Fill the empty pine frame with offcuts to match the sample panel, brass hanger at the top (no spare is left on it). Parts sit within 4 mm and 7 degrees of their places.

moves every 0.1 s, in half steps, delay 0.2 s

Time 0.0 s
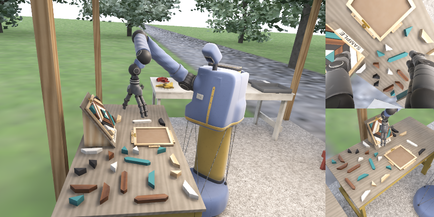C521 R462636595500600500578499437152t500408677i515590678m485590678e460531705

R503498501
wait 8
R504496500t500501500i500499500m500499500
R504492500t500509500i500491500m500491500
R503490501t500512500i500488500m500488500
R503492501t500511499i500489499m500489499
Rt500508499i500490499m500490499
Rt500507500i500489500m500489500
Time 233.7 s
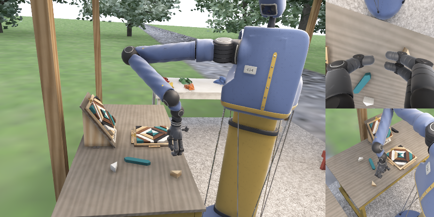C521 R528681544500600500532500405025t500476659i515523660m485523660e456553611

R516534434498516501500
R510538459498510501500
R505534478e505516481
R504522491498502501500
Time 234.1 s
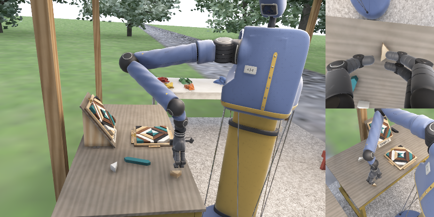C521 R532687524500600501515501401025t500476659i515523660m485523660e457559588

R503510498
hold
R503498501
hold
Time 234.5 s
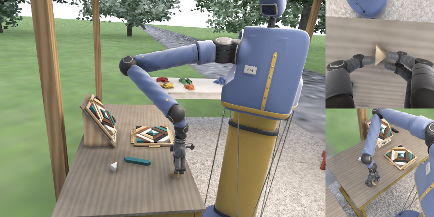C521 R532693520500600500513500401025t500476659i515523660m485523660e458562584

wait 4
R504496502
R505496504
hold
R503498501
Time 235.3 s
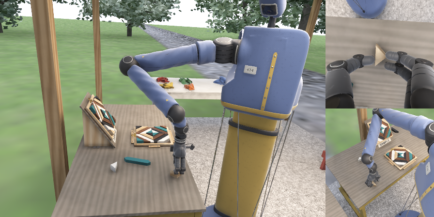C521 R532693520500600500513500401025t500476659i515523660m485523660e458562584

hold
hold
R500504500
R498512501
R498516501502498499500
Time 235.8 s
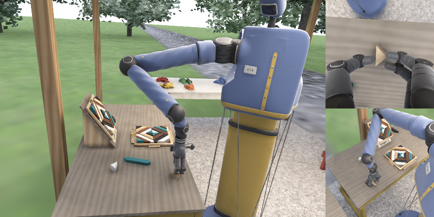C521 R532693521500600500513500401025t500476659i515523660m485523660e458563584

R501514502
R503510501
R503506501t500505500i500496500m500496500
R502502499i500495500m500495500
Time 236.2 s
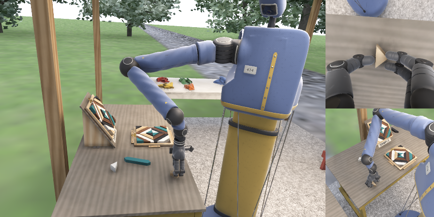C521 R532696521500600501514501401025t500476659i515523660m485523660e458564584

R504500500t500505500i500495500m500495500
Rt500503500i500495500m500495500
Rt500500499i500499499m500499499
R503492501t500503497i500496497m500496497
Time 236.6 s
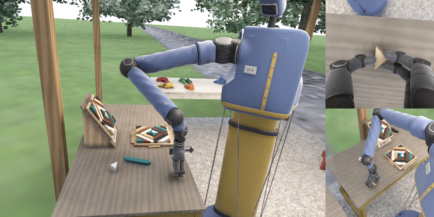C521 R532697521500600501514501401017t500480659i515519660m485519660e458565584

R502484503t500507495i500494496m500494496
R501468509498498501500t500508496i500493497m500493497
R500454519500496500500t500509496
R499456536500492500500
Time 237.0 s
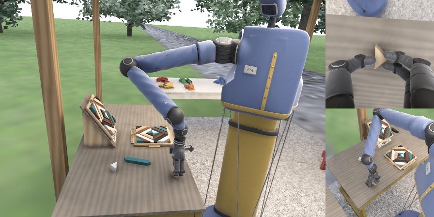C521 R532695521500600500514500401017t500479658i515519660m485518660e458564584

R499468555500486500500e491476562
R494482581500480500500i500492496m500492496e495476583
R492490601500474500500
R491496623500470500500
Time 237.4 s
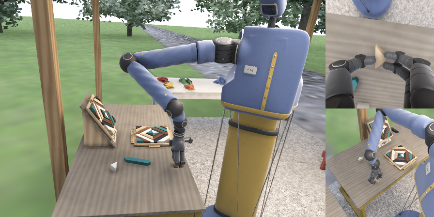C521 R531688530500600500522500402017t500480658i515519660m485519660e456559593

R490498636501468502500
R490498636501468502500
R491498630502468499500
R491496623502468499500e536450654
